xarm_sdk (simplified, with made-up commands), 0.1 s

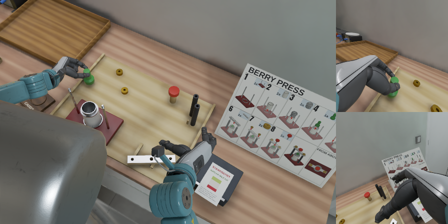R 388 -80 260, 52 61 -60, 74 -67 -3, 96, tips 15 -12 123, 21 106 124, 4 106 125. L 528 387 79, 58 -51 -63, -66 -76 0, 8, tips 15 -31 124, 15 -65 125, 7 -44 66. Camera 50 -179 960, 47 21 -86, 49 -87 5
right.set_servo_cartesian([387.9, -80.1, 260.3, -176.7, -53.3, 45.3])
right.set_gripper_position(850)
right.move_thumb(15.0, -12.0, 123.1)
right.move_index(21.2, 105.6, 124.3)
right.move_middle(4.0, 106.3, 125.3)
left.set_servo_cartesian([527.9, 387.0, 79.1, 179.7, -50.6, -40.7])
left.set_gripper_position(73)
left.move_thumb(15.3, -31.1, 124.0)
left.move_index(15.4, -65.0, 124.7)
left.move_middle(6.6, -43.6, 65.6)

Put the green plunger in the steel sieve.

right.set_servo_cartesian([387.8, -80.1, 260.4, -176.7, -53.3, 45.3])
left.set_servo_cartesian([521.7, 381.7, 106.6, 179.7, -50.6, -37.9])
left.set_gripper_position(0)
left.move_thumb(16.2, -41.7, 121.4)
left.move_index(17.0, -54.5, 121.9)
left.move_middle(6.6, -43.6, 63.9)
